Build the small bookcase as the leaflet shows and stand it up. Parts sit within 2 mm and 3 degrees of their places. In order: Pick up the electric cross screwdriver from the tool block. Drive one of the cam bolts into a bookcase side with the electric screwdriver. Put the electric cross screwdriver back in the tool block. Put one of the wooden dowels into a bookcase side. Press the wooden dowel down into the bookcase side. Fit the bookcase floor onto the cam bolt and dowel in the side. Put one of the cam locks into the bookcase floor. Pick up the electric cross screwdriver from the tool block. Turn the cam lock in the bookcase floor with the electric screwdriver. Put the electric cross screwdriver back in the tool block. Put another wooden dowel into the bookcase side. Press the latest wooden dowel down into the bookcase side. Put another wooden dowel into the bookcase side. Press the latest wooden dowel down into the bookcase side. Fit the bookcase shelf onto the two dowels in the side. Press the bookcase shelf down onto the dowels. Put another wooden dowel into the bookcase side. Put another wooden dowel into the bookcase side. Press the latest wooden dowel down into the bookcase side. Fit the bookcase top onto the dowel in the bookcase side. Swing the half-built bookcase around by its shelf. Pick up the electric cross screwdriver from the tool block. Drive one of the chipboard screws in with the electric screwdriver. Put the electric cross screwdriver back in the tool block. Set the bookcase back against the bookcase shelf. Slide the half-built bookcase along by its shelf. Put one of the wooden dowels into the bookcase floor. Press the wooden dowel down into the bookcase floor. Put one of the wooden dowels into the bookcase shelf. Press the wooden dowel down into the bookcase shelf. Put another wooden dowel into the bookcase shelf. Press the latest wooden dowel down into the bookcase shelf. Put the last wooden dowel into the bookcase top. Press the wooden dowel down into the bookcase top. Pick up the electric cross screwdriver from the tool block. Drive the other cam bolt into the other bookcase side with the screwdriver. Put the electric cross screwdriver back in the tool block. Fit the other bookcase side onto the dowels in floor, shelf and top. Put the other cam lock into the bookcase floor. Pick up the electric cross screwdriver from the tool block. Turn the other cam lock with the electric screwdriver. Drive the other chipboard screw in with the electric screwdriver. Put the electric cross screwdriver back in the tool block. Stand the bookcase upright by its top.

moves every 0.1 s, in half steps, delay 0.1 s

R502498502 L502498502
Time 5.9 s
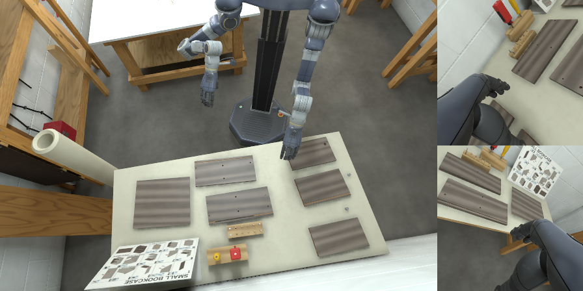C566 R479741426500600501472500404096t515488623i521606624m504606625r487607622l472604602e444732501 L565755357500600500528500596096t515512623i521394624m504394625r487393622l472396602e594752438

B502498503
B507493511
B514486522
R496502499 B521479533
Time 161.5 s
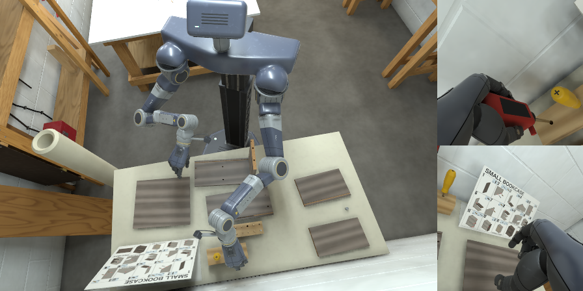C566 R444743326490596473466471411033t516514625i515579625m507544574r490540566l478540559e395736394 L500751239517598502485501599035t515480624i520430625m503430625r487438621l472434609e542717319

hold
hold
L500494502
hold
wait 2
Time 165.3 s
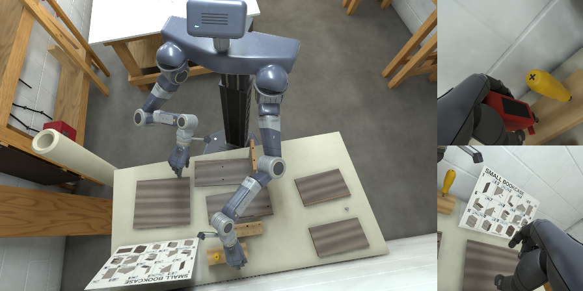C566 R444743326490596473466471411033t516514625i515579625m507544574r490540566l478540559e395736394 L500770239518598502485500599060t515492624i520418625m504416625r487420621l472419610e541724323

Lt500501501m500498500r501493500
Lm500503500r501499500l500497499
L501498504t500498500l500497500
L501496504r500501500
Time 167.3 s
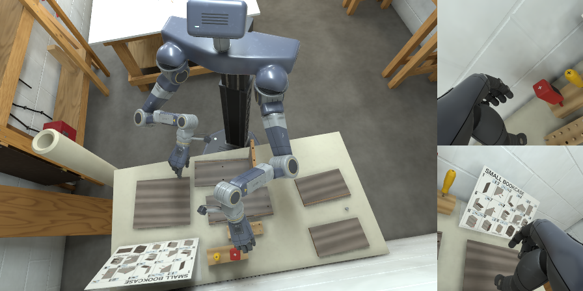C566 R444743326490596473466471411033t516514625i515579625m507544574r490540566l478540559e395736394 L507725258518598502485501599062t515492624i521415626m504415625r488414621l473412609e552714319

L500498502
hold
hold
hold
B500499502
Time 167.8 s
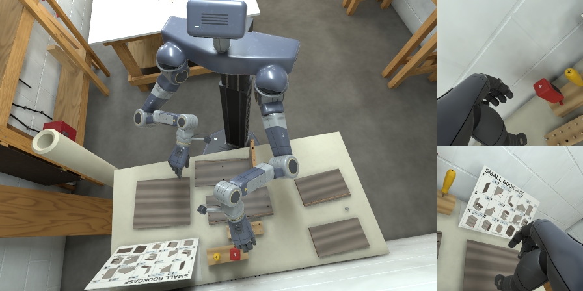C566 R444743326490596473466471411033t516514625i515579625m507544574r490540566l478540559e395736394 L507725258518598503485500599062t515492624i521415626m504415625r488414621l473412609e551714319

B499496509
B498492519
B497488530
B497484539
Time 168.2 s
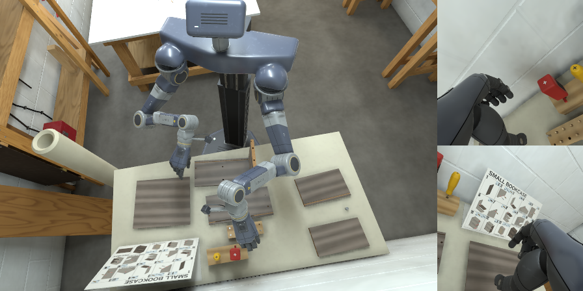C566 R447744325491596473470471409033t516514625i515579625m507544574r490540566l478540559e394736390 L514725260518598504480500598062t515492624i521415626m504415625r488414621l473412609e554714324

B496480547
B495476555
B495474562
B495471568
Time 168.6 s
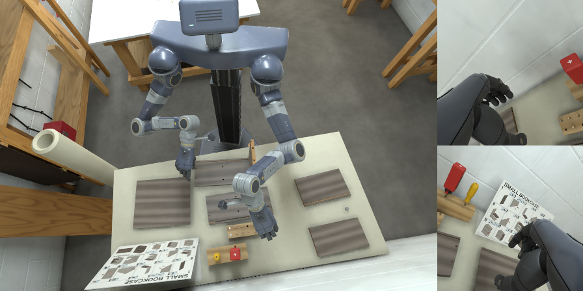C566 R456743323496596472486471405033t516514625i515579625m507544574r490540566l478540559e392736379 L532725270517598506464500593062t515492624i521415626m504415625r488414621l473412609e562714339

B495469573
B494468577
B494467579
B494467579
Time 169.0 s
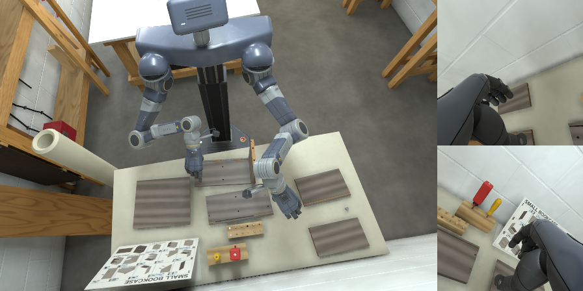C566 R468744322502596472508471404033t516514625i515579625m507544574r490540566l478540559e393736362 L554725288515598510444500583062t515492624i521415626m504415625r488414621l473412609e567714363

B495467579
B495468578
B494469575
B494470570
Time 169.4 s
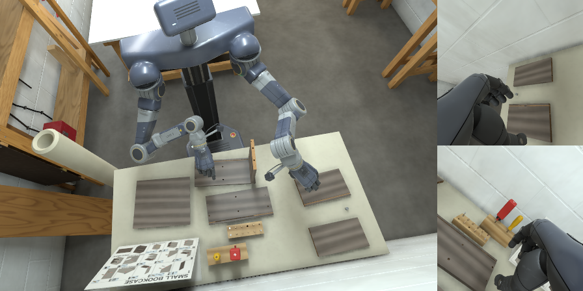C566 R480744325509596473530472409033t516514625i515579625m507544574r490540566l478540559e399736346 L572725312512598513426500567062t515492624i521415626m504415625r488414621l473412609e567714387

B495473564
B496476558
B496479550
B496482542
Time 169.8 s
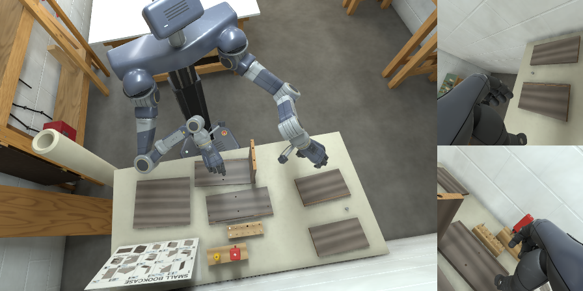C566 R489743328514596475546471416033t516514625i515579625m507544574r490540566l478540559e405736334 L581725332510598515415500552062t515492624i521415626m504415625r488414621l473412609e563714406

B497486533
B498491523
B499495513
hold
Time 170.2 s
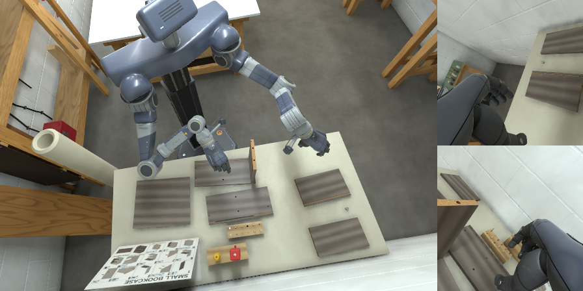C566 R492743330516596476552471420033t516514625i515579625m507544574r490540566l478540559e408736330 L584725341509598516411500546062t515492624i521415626m504415625r488414621l473412609e561714413

hold
hold
hold
hold
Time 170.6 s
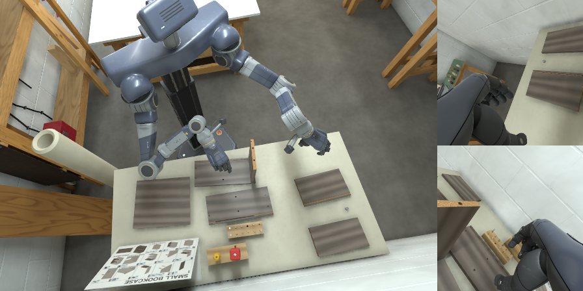C566 R492744330516596476552471420033t516514625i515579625m507544574r490540566l478540559e408736330 L584725341508598516411500546062t515492624i521415626m504415625r488414621l473412609e561714413

R501516480502500502500t500507500i500493500
R506534455504498503500t500512500i500488500
R508548436507498505500t500512500i500488500
R510556426509498505500t499512500i500489500e466498503
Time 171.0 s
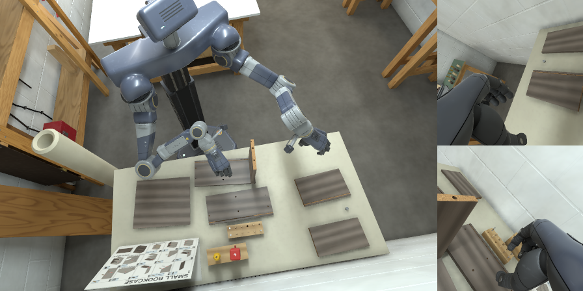C566 R494750322513597479554476419018t516524625i515569625m507544574r490540566l478540559e403737331 L584725342508598516411500546062t515492624i521415626m504415625r488414621l473412609e561714413

R512560422509498505500t499504499i500496499e474494499
R512560422507498505500t500502500i500497500e484494498
R511560420507498505500t500502499i500497499e493494495
R511560420509498505500t501507499i501493499m500500498r500501498l501500499e503492492
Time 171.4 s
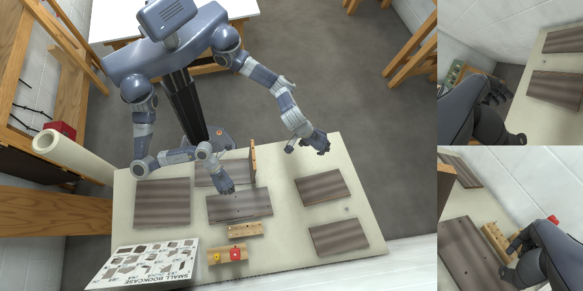C566 R496764305509599486556483419010t515529625i515564625m507544574r490540566l478540559e399735331 L584725341509598516411500546062t515492624i521415626m504415625r488414621l473412609e561714413

R512560422509498505500t500502500i500499500m499500500r500500501l501499501e511488488
R512560422507496505500t500504499i500497499m500500499r500500499l500500499e518486485
R511558420507496505500t500499500i500501500m500500501r500500501l500500501e526486484
R512558422509498505500t500498501i500502501e536484483
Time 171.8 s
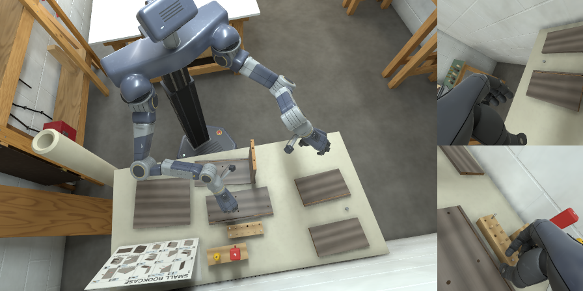C566 R499778287505600493559492419003t515534624i516560624m506544573r490540565l479539559e403733328 L584725341509598516411500546062t515492624i521415626m504415625r488414621l473412609e561714413

R514558421507498505500e544480482
R512558426507498505500e552480483
R510546438504498503500e551482487
R508534455504498501500
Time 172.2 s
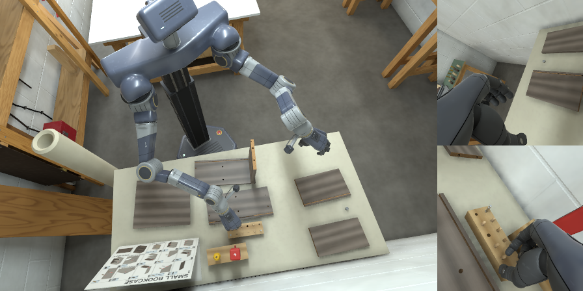C566 R501790271501600499560499420008t515531625i516563626m506544574r490540566l479539560e412728324 L584725341509598516411500546062t515492624i521415626m504415625r488414621l473412609e561714413

R505516475
R501504494
hold
hold
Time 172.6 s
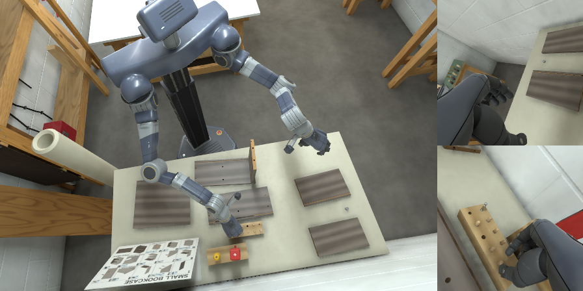C566 R502792268501600500560500420008t515531625i516563626m506544574r490540566l479539560e415728324 L584725341509598516411500546062t515492624i521415626m504415625r488414621l473412609e561714413

hold
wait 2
R501498504
hold
hold
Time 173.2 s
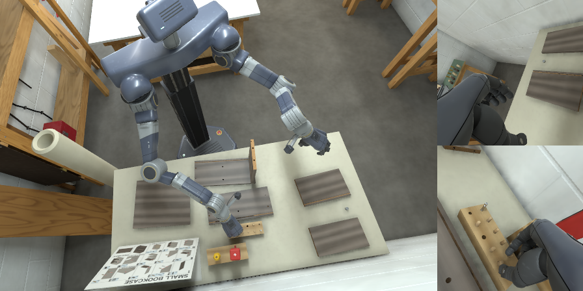C566 R502792268501600500560500420008t515531625i516563626m506544574r490540566l479539560e416728324 L584725341508598516411500546062t515492624i521415626m504415625r488414621l473412609e561714413

hold
R498512500
R498524498500500502500
R498526500
R498518502
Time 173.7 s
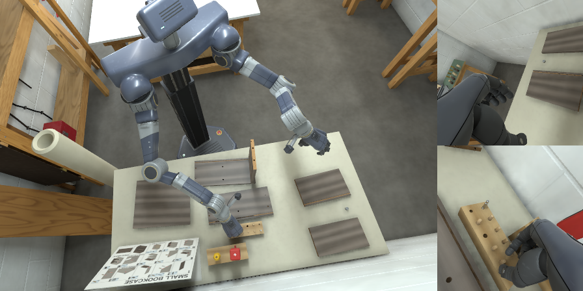C566 R502796268500600500560501420008t515531625i516563626m506544574r490540566l479539560e417729325 L584725341509598516411500546062t515492624i521415626m504415625r488414621l473412609e561714413

R498510502
hold
hold
hold
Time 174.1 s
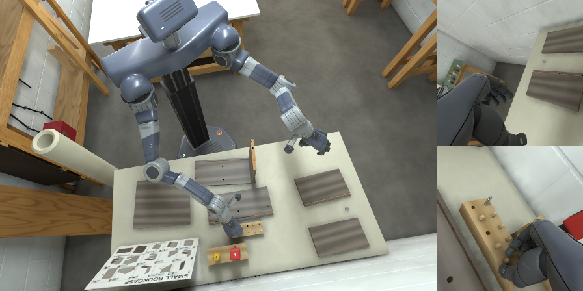C566 R502798268500600500560500420008t515531625i516562626m506544574r490540566l479539560e418729325 L584725341509598516411500546062t515492624i521415626m504415625r488414621l473412609e561714413

Ri499500500
hold
hold
Rt500506499i501495500
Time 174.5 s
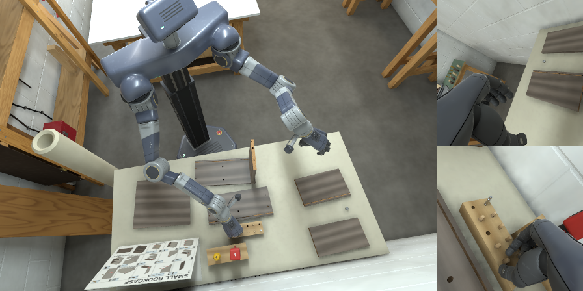C566 R502798268500600500560500420008t515531625i515562626m506544574r490540566l479539560e418729325 L584725341508598516411500546062t515492624i521415626m504415625r488414621l473412609e561714413

Rt500507499
Ri501494500
Rt500504500i501494500
Rt500503500i501494500
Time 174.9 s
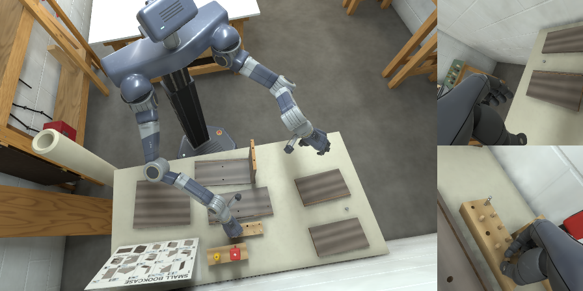C566 R502798268500600500560500420000t515537624i516558626m506544574r490540566l479539560e418729325 L584725341508598516411500546062t515492624i521415626m504415625r488414621l473412609e561714413

Rt500502499i500496498
Rt501506498i501493497m500500498r500500498l500500498
Ri501495497m500500497r500500497
Ri501496499m500500497l501500497
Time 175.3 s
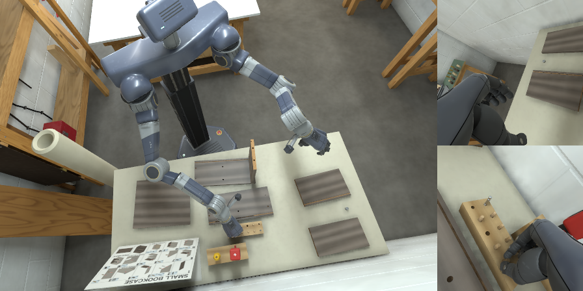C566 R502798268500600500560500420000t515537624i516555625m506544573r490540565l479539559e418729325 L584725341508598516411500546062t515492624i521415626m504415625r488414621l473412609e561714413

Rm500500497r500500497
Rt500505499i500496499m500500497l500500498
Rr500501498l500501498
hold
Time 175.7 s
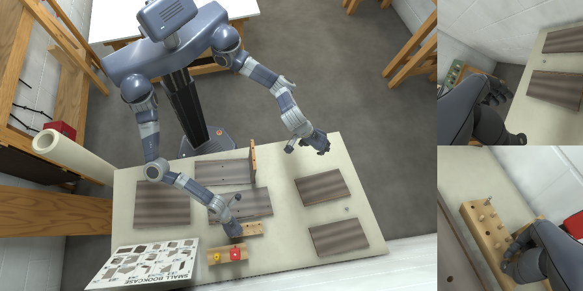C566 R502798268500600500560500420000t515537624i516556626m506544569r490540562l479540556e418729325 L584725341509598516411500546062t515492624i521415626m504415625r488414621l473412609e561714413

hold
hold
R498492502498502498500
R498486502
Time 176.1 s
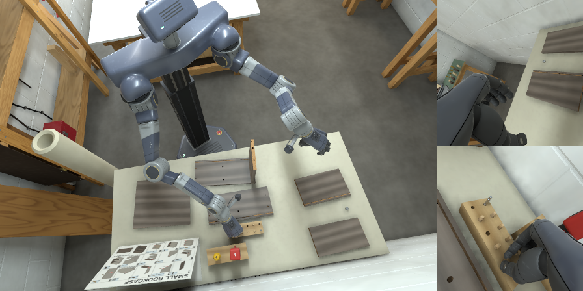C566 R502798268500600500560500420000t515537625i516556626m506544568r491541561l479540555e417729325 L584725341508598516411500546062t515492624i521415626m504415625r488414621l473412609e561714413

R498482502
R498478502
R498476502
R498472500
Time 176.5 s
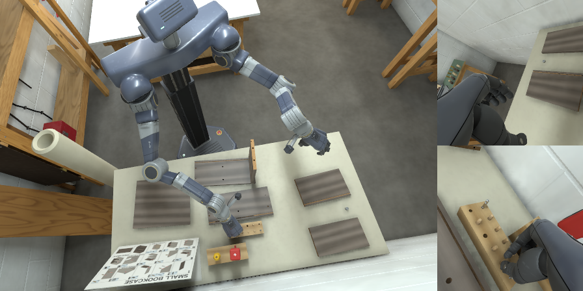C566 R502794268500600499560499420000t515537625i516556626m506544568r491541561l479540555e416728324 L584725341508598516411500546062t515492624i521415626m504415625r488414621l473412609e561714413

R500470500
R498474502
R499484504
hold
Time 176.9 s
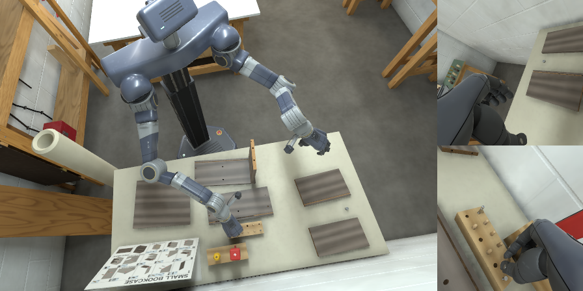C566 R502789268500600499560499420000t515537625i516556626m506544568r491541561l479540555e415727324 L584725341508598516411500546062t515492624i521415626m504415625r488414621l473412609e561714413

hold
hold
R494498531e486502500
R488498562
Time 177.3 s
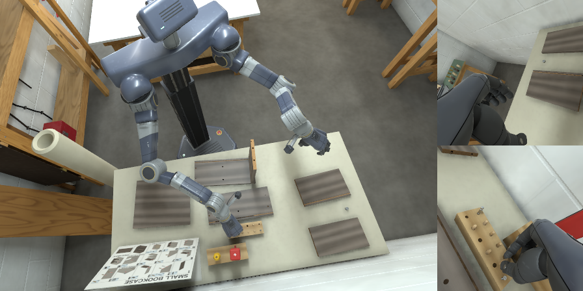C566 R501788270500600499560499420000t515537624i516556626m506544568r491541561l479540555e413727324 L584725341508598516411500546062t515492624i521415626m504415625r488414621l473412609e561714413

R481498587
R477498602
R478498606t502506498e462532529
R478500606502498502500i501495498m500500499r499500499e467530529
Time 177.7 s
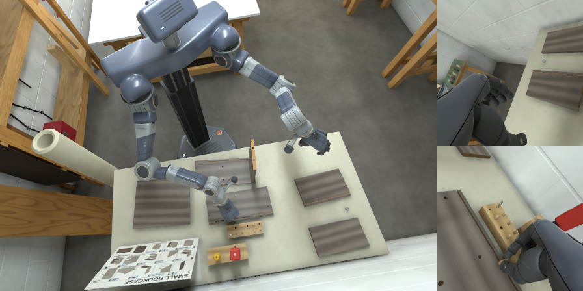C566 R497788291501600499559499420000t515537624i516556626m506544568r491541561l479540555e403735329 L584725342508598516411500546062t515492624i521415626m504415625r488414621l473412609e561714413

R478502606t502507498i501494498l500500499e472532532
R478502606t501507498i501493498m500500498r499501498e476532535
R478504608i501492498m500500498r500501498l500500498e481532539
R478508608m500500498e483532541
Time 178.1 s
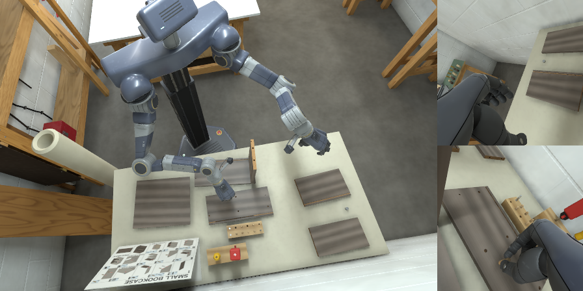C566 R493789314500600500560499420000t516538624i516556626m507544567r490542559l478541554e397742338 L584725341508598516411500546062t515492624i521415626m504415625r488414621l473412609e561714413

R478514606m500500498l500501499e485530542
R479520602r500501499e487528542
R479524602e489524540
R479524600t500506498i501494498e492520533
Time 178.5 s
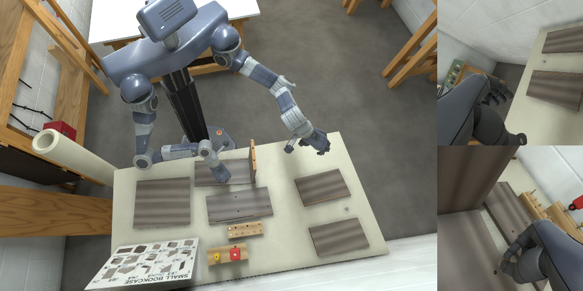C566 R489793336500600500560499420000t516538624i516555626m507544565r490543558l478541553e394748347 L584725341508598516411500546062t515492624i521415626m504415625r488414621l473412609e561714413

R481518585t500505499i501496499m500500501r500499501l501499500
R486514564m500500502l501499501
R493508535r500499502
Rm500500502l500500502
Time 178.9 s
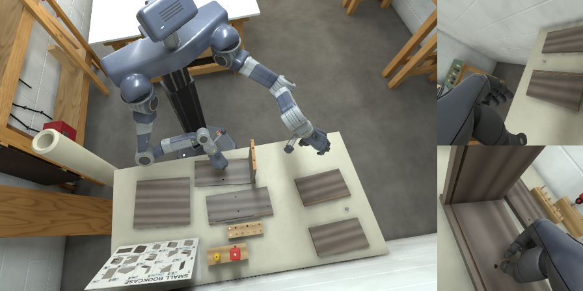C566 R486796350500600500560499420000t515538625i516556626m507544566r490541559l479541553e393751351 L584725342508598516411500546062t515492624i521415626m504415625r488414621l473412609e561714413

hold
hold
hold
hold
R498504502
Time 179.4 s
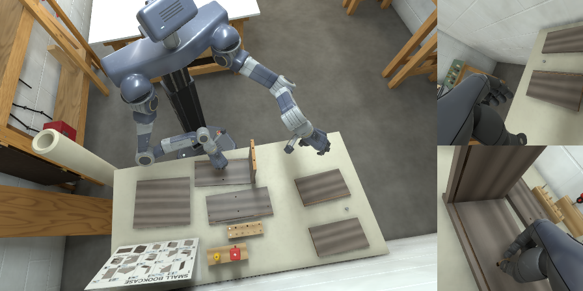C566 R486796350500600500560500420000t515538625i516556626m507544568r490541560l478541555e393751351 L584725341508598516411500546062t515492624i521415626m504415625r488414621l473412609e561714413

R498508502
R498508502
R498504500
R498504500
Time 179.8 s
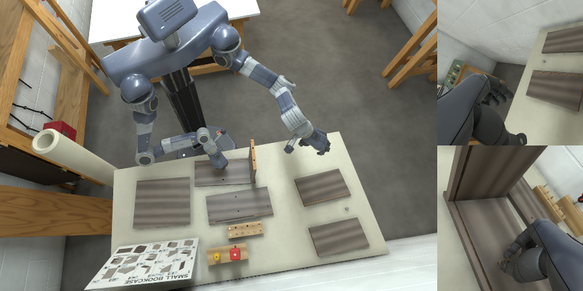C566 R486798350500600500560500420000t515538625i516556626m507544568r490541560l478541555e393751351 L584725341508598516411500546062t515492624i521415626m504415625r488414621l473412609e561714413

R498504500
R498504500
R498504502
R498504502
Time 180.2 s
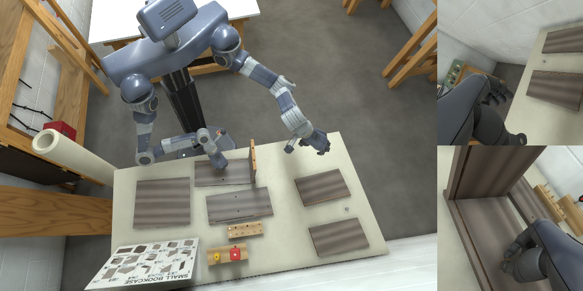C566 R486799350500600500560500420000t515538625i516556626m507544568r490541560l478541555e393751351 L584725341508598516411500546062t515492624i521415626m504415625r488414621l473412609e561714413

R498504502
hold
R498502500
hold
Rt501505498i500495498
Rt501504498
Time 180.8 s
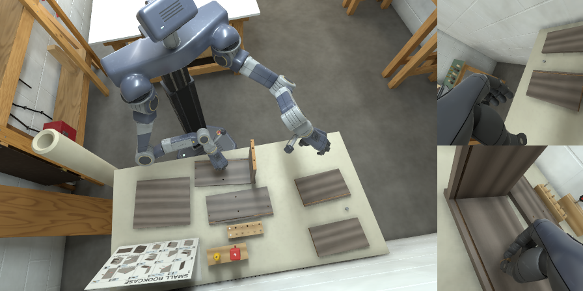C566 R486799351500600500560500420000t516538624i516556626m507544568r490541560l478541555e393751351 L584725342508598516411500546062t515492624i521415626m504415625r488414621l473412609e561714413

Rt500501500i500499500
Rt500499500i501501500
Rt500498500i500503500
Rt500497500i500504500
Rt499496500i499505500
Rt500495500i499505500m500500502r500500502l500500502
